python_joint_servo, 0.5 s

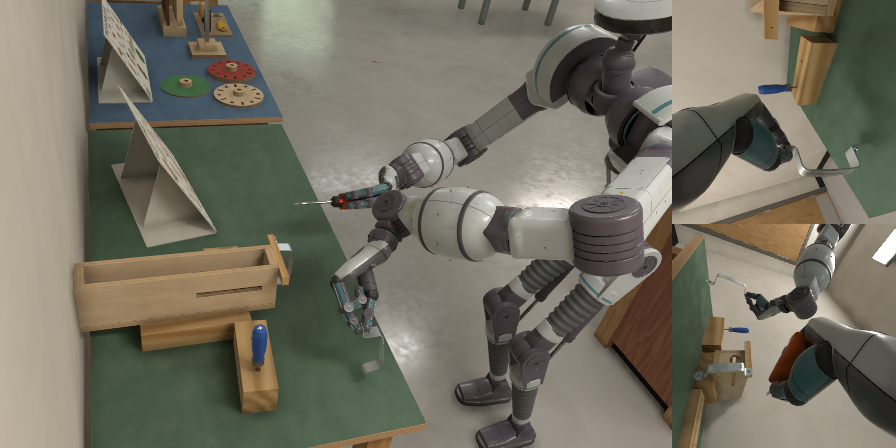R joints 34 33 -34 117 1 -4 -26, 706 -30 999, 98 16 -14, -7 85 52, 36, tips 26 30 154, 30 87 155, 5 85 154. L joints 115 42 -117 101 30 -95 53, 776 366 973, -5 82 -56, -100 -7 0, 0, tips 23 -50 153, 27 -65 154, 9 -56 79. Torso joints 489. Base. Camera 1146 1197 1888, -26 -76 -60, -97 23 13
right.servo_j([0.593, 0.583, -0.591, 2.044, 0.021, -0.076, -0.448])
right.gripper.move(0.036)
right.move_thumb(0.026, 0.030, 0.154)
right.move_index(0.030, 0.087, 0.155)
right.move_middle(0.005, 0.085, 0.154)
left.servo_j([2.012, 0.740, -2.044, 1.764, 0.527, -1.659, 0.932])
left.gripper.move(0.000)
left.move_thumb(0.023, -0.050, 0.153)
left.move_index(0.027, -0.065, 0.154)
left.move_middle(0.009, -0.056, 0.079)
torso.move(0.489)
base.move(0.000, 0.000, 0.000)

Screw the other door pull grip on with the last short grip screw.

right.servo_j([0.590, 0.584, -0.589, 2.050, 0.021, -0.081, -0.448])
right.gripper.move(0.020)
right.move_thumb(0.027, 0.059, 0.146)
right.move_index(0.030, 0.069, 0.150)
right.move_middle(0.005, 0.079, 0.151)
left.servo_j([2.012, 0.741, -2.044, 1.765, 0.528, -1.659, 0.931])
left.move_thumb(0.029, -0.067, 0.147)
left.move_index(0.028, -0.049, 0.147)
